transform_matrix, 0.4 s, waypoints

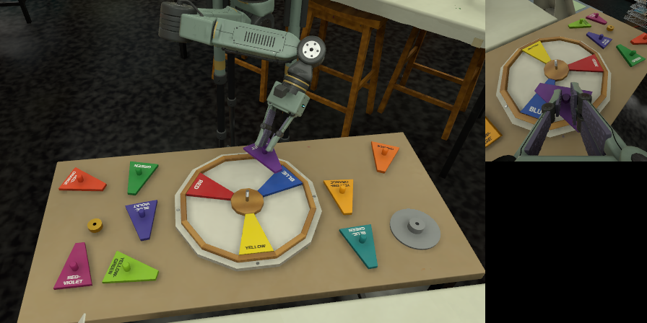R 745 102 110, 60 -35 -72, -47 -88 4, 15. Base. Camera 1513 145 830, -69 -9 -72, -14 99 0
matrix: 0.646 -0.468 0.603 0.745 -0.313 -0.883 -0.351 0.102 0.697 0.038 -0.716 0.110; gripper: 0.015
base: 0.000 0.000 0.000

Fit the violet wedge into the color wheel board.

matrix: 0.544 -0.686 0.483 0.755 -0.470 -0.726 -0.502 0.060 0.695 0.046 -0.717 0.099; gripper: 0.007
